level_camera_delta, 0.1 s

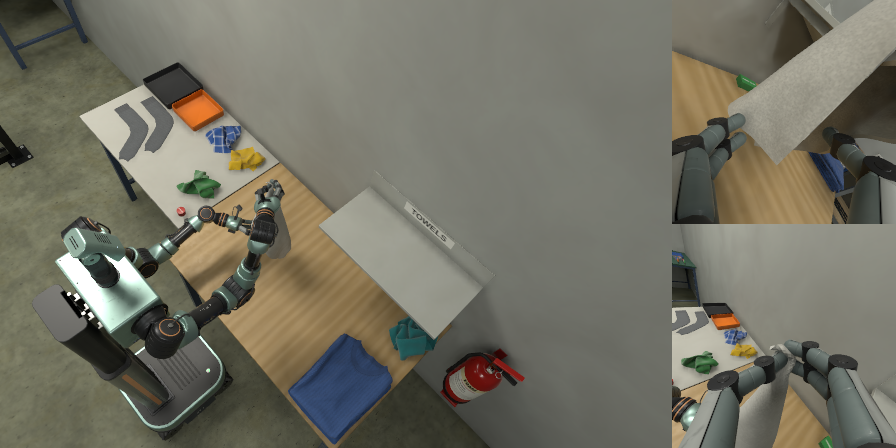R -95 1354 937, 3 28 96, 94 -33 6, 0, tips 0 -4 141, 12 8 145, -12 9 145. L -146 1729 955, 96 17 -21, -3 -70 -71, 84, tips 0 51 145, 12 -50 147, -12 -50 147. Base. Camera 1944, 9 86 50, 99 -10 0

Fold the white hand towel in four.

R500500500t500521486i500478488m500478489 L499500500500500500501t500500500i500500500m500500500 B500500500
